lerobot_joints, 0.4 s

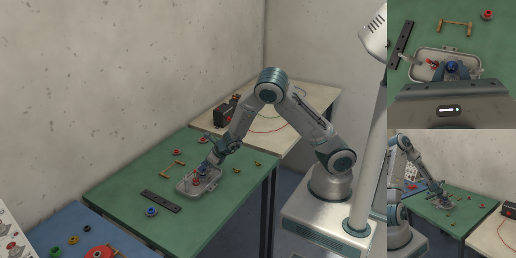R joints -42 35 -33 128 146 25 44, 581 131 77, 64 16 -75, 25 -97 0, 31. Torso joints 560. Base. Camera -165 1069 970, 55 -67 -50, -79 -60 -7
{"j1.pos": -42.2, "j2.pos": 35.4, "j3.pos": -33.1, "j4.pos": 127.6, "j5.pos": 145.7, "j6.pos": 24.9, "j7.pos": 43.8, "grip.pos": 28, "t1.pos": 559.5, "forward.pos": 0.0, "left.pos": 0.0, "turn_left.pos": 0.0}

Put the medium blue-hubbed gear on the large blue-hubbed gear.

{"j1.pos": -42.5, "j2.pos": 37.5, "j3.pos": -33.3, "j4.pos": 127.7, "j5.pos": 147.2, "j6.pos": 26.7, "j7.pos": 43.3, "grip.pos": 0, "t1.pos": 559.6, "forward.pos": 0.0, "left.pos": 0.0, "turn_left.pos": 0.0}
